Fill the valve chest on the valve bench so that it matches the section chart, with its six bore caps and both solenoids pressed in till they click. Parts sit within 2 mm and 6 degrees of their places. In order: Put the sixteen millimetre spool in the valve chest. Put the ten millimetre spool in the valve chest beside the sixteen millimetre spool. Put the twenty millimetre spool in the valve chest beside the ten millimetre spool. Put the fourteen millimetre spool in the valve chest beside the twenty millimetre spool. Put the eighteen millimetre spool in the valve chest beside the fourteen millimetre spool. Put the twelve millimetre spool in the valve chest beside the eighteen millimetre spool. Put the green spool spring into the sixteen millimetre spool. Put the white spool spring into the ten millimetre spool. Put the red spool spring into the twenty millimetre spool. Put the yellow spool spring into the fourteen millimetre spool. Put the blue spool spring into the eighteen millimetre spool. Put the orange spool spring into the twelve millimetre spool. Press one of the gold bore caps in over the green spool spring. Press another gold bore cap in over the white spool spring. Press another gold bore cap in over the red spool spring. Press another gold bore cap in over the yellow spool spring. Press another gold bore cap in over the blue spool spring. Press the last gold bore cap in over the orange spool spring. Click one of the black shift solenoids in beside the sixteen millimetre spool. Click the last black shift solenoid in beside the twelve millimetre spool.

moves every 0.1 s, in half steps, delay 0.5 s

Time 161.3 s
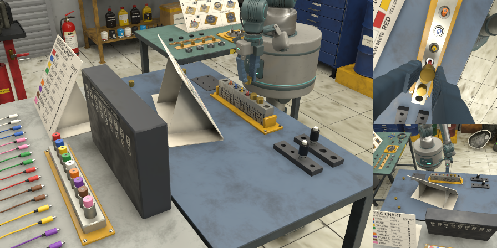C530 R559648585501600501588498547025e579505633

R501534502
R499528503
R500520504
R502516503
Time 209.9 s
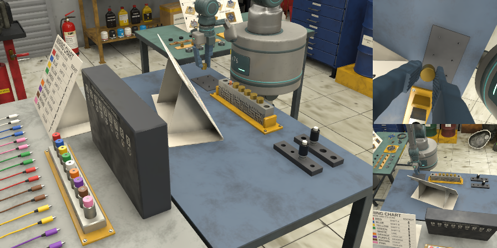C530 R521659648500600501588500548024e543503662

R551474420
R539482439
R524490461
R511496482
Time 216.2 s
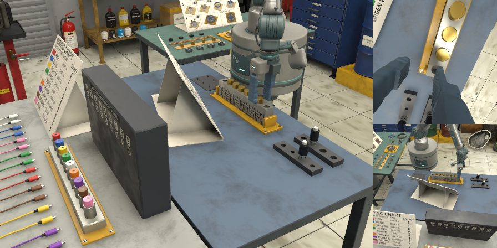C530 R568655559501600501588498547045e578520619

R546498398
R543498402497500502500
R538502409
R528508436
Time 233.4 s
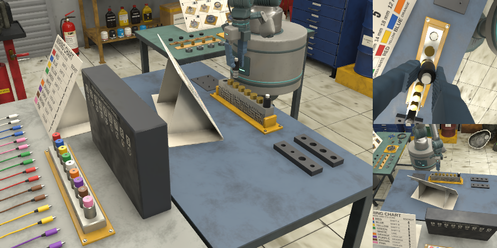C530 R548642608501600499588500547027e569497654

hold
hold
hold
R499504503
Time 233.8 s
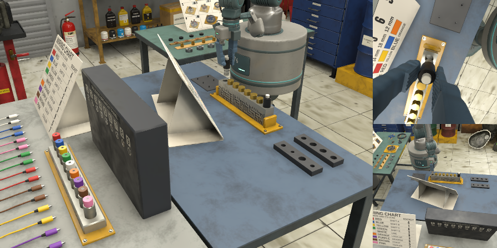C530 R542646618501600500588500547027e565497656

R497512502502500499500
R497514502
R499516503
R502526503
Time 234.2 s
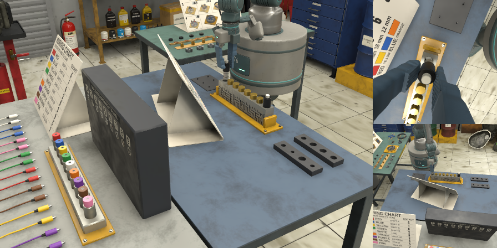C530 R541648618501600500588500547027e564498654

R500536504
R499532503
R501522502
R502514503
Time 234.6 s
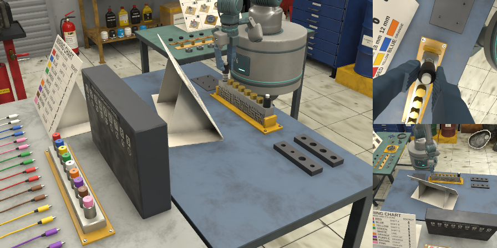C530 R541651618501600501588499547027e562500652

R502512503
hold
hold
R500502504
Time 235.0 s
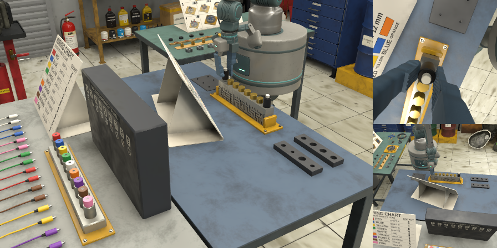C530 R541657618501600501588498547027e558504646

R500494504
hold
hold
R502496503
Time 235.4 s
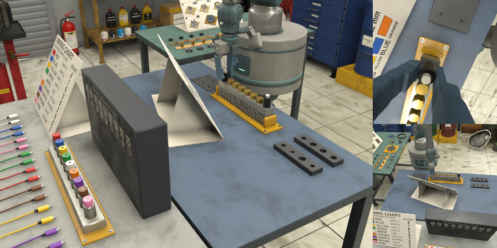C530 R541659618500600500588500547027e557505645

R502498503501500497515
R502500503
hold
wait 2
R502496503
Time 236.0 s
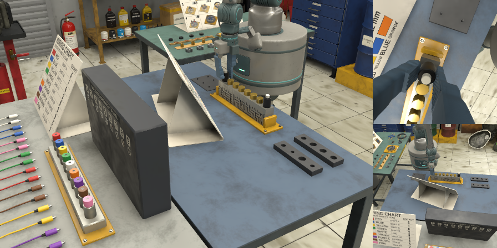C530 R541659618500600500588500547027e557505645

R505496504
R506494506
R505492504
R502480503
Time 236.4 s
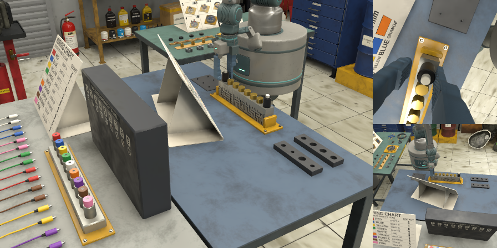C530 R541659619501600501588499547042e557505645

R502466503
R502440503
R505416504
R512400509
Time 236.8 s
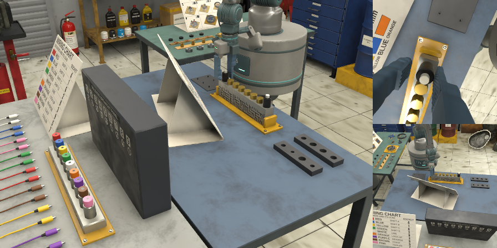C530 R541659619502600501588498547042e557505645

R520398511
R524400514
R524410514
R519432512
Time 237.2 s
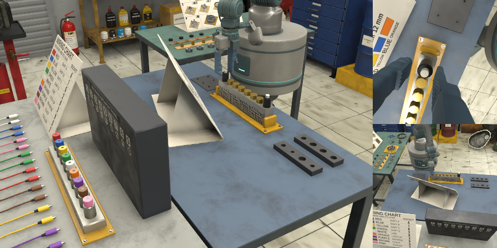C530 R542652619502600501588498547042e561500651

R512458509
R506480503
R503492501
hold
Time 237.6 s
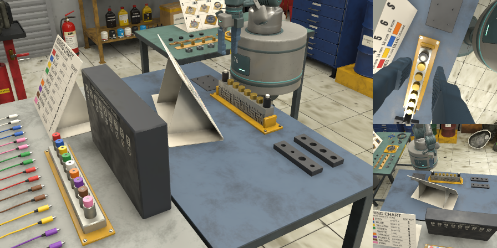C530 R545631621501600500588499547042e574491670

hold
hold
hold
R502498503
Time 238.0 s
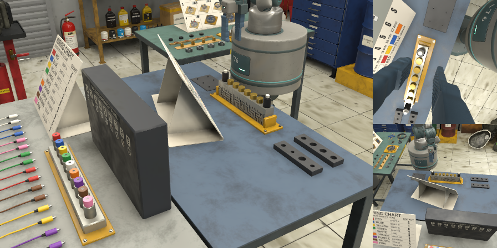C530 R548621623501600500588499547042e580489680

hold
R502498503
hold
hold
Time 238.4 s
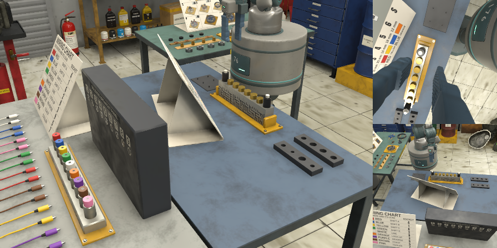C530 R548621623502600501588498547042e581489680

hold
hold
hold
hold
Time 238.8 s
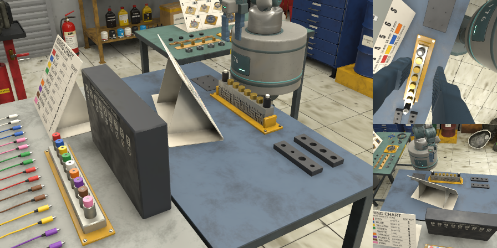C530 R548621623502600501588498547042e581489680

done
